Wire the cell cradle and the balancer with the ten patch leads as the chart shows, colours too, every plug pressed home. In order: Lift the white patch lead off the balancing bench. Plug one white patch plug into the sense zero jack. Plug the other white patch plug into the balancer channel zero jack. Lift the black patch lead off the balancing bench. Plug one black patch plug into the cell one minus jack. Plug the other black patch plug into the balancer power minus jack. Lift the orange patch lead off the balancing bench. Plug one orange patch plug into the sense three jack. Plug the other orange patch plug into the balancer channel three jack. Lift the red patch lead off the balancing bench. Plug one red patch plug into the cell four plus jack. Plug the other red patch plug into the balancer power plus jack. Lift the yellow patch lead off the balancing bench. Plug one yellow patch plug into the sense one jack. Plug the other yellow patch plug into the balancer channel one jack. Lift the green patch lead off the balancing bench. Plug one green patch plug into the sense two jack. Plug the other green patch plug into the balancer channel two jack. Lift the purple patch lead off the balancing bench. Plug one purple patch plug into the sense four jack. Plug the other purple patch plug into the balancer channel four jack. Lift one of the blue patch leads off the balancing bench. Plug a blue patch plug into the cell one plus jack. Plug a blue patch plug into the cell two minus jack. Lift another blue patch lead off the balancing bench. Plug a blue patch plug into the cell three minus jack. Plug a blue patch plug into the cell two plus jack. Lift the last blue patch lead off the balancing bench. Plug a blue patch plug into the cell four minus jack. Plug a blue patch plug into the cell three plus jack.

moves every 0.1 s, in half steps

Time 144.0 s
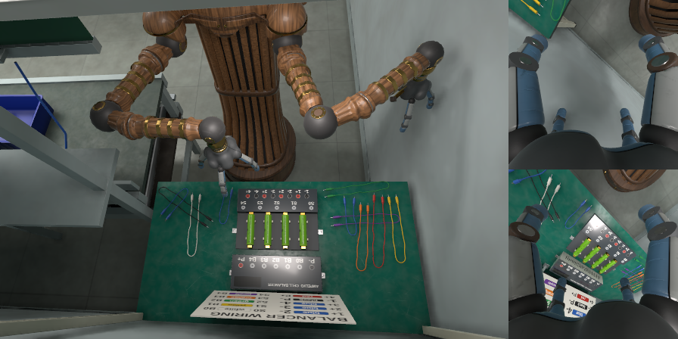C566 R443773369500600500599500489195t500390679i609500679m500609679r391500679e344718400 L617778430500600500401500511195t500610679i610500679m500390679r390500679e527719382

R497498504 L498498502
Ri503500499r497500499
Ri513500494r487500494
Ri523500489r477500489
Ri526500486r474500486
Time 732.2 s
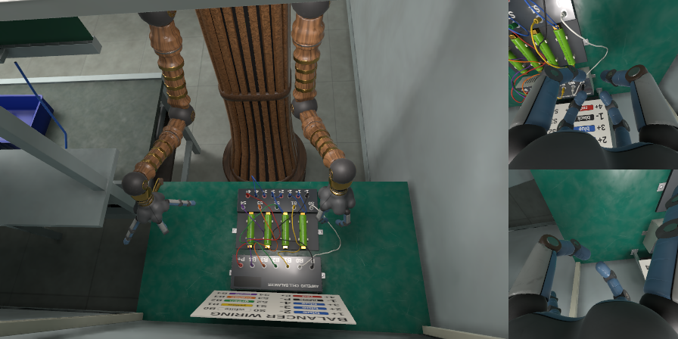C566 R371799322499597476556481420021t500480663i645500659m500521663r354500658e391772434 L540799324499597476584514552045t500532678i532500678m500468679r467500679e520775434

hold
hold
hold
hold
hold
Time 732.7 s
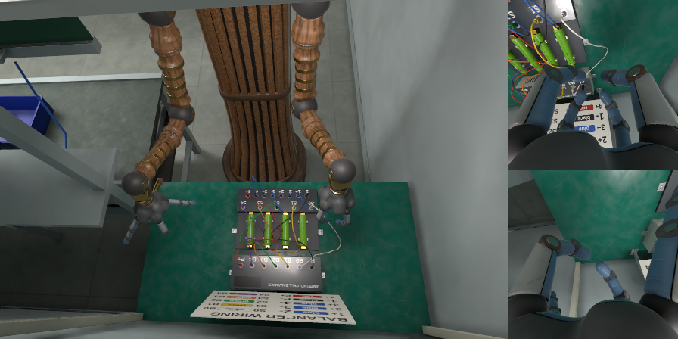C566 R371799322499597476556481420021t500480663i645500659m500521663r354500658e391772434 L540799324499597476584514552045t500532678i532500678m500468679r467500679e520775434

done
